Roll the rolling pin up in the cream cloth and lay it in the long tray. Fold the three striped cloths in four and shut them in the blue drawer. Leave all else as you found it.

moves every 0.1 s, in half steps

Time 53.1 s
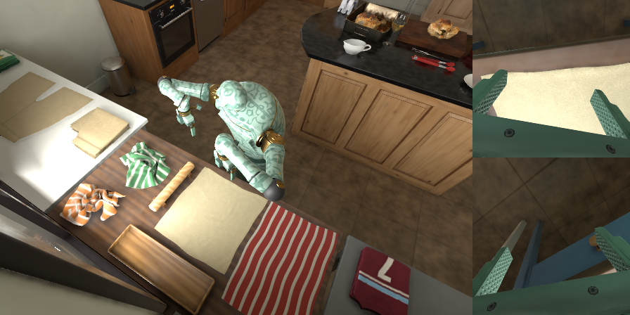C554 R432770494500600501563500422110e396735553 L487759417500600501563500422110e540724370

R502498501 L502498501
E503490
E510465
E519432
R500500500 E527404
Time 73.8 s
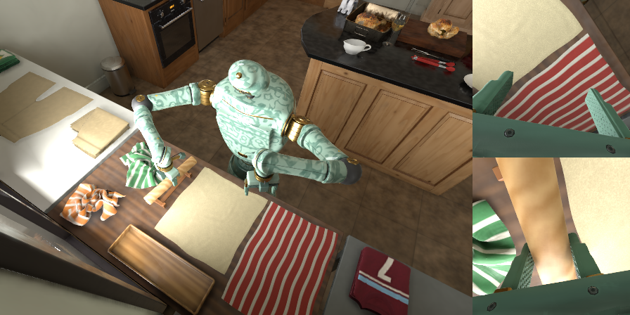C554 R425757398500600500576500435044e393695463 L524718364500600500599500513096e596675363

R525488494499526498500 L522506498500466500495
R531488492499526498500 L522508498500466500500
R532490491500526500500 L522508498500464500500
R537490488500526500500 L523508499500464500500
R541490486500526500500 L523510499500464500495
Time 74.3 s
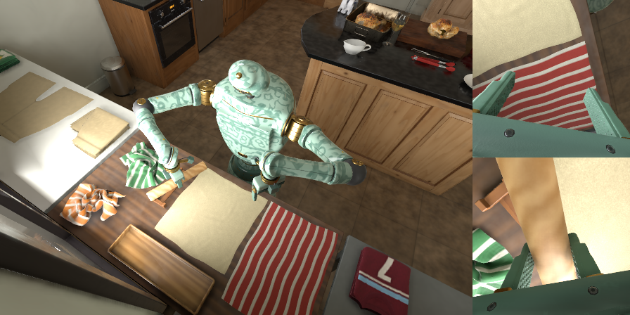C554 R434755396500600500557500418044e395695458 L530720363500600500590500544086e601678364

R541492486500526500500 L523510499500464500500
R541492486499526498500 L523512499500464500497
R545492485499526498500 L523512499500464500500
R545494485500526500500 L521512499500464500500
R542496487500526500500 L521512499500464500500
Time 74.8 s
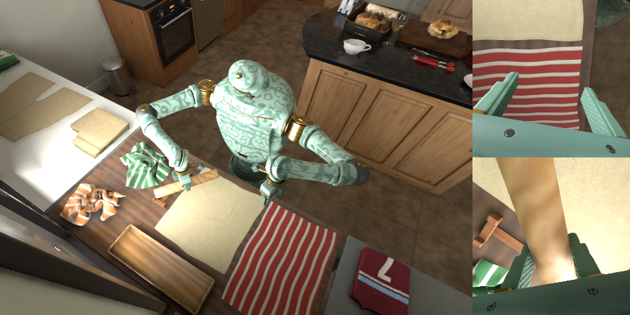C554 R445754391500600500535500406044e400696450 L536723363500600500570500572083e607682366

R541496486500526500500 L521512499500464500495
R539496487499528498500e521516470 L519510500500464500500
R539498487499528498500 L516510499498464501497
R537502488500528500500 L516512499498464501500
R536502486500528500500 L516512499500466500497
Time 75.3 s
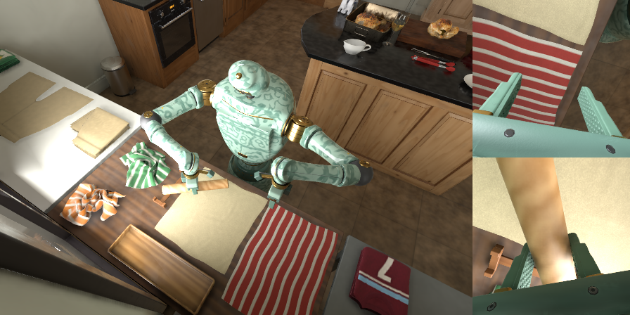C554 R455754388500600500509500400044e406699442 L540727362499600500542500591072e612686368

R538506485500528500500 L516514499500464500500
R538508485499528498500 L516514499500464500500
R539510487499528498500 L516514499500464500500
R541512486500528500500 L514514500500464500495
R541516486500528500500 L514516500500466500500
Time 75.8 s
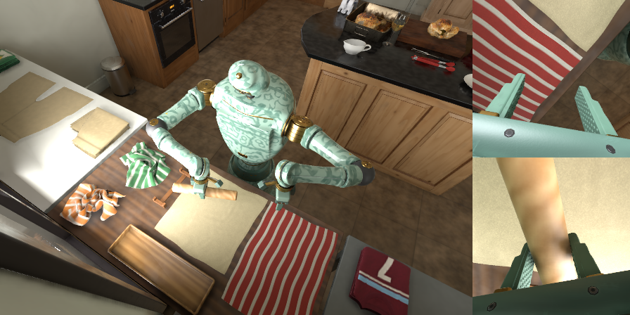C554 R465758383500600500482500402044e413703435 L544731362499600500509500600067e616689370

R540516484498528501500 L513516499500464500497
R540518484498528501500 L513516499500464500500
R542520485499528498500 L513516501500464500497
R544520484499528498500 L514516500500464500500
R541520486500526500500 L512516500500466500500
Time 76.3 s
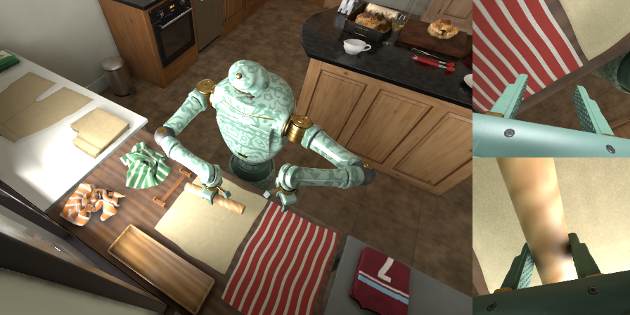C554 R476764379500600500457500410044e422709428 L548736361500600500476499597061e619692372

R533516488500522500500 L509514499500474500500
R522510493499514498500 L506508501500482500500
R510502496
R503498501500502500500 L501500502
hold
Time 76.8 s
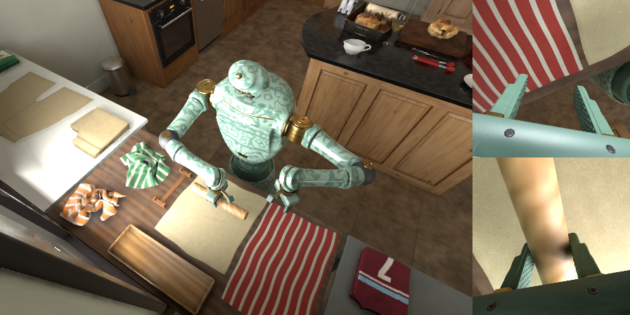C554 R480766377501600500449500414044e426711426 L549738361500600500465499594061e620694373

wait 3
R500498500 L499498503
L499496503
hold
R501496502
hold
hold
E506503
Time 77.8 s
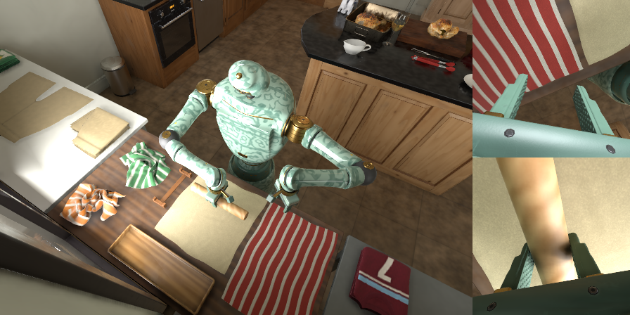C554 R480766377500600500449500414044e426711425 L549737361500600501465499594061e620694373

E520510
E531516
E529515
hold
hold
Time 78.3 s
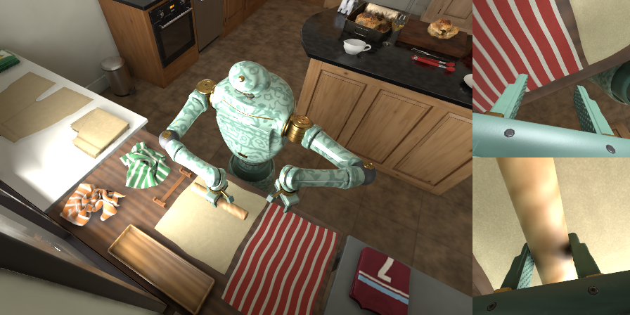C554 R480766377500600500449500414044e426711425 L549737361500600501465499594061e620694373

hold
hold
hold
hold
R496512502
R493528503
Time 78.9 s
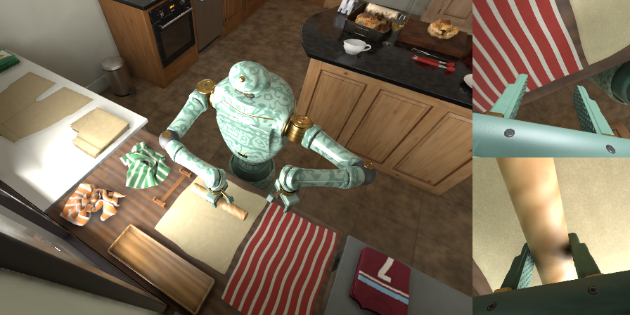C554 R480767377500600500449500414044e426712426 L549737361500600501465499594061e620694373

R492536506e497530508
R494532505
R495518504
hold
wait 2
R503498501
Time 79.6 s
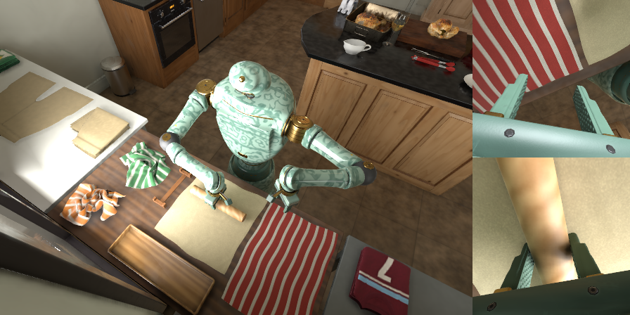C554 R479774378501600500449500414044e425717427 L549737361500600501465499594061e620694373

R503500501
R501502502
R500504500499500503500
R500504500
R501504502
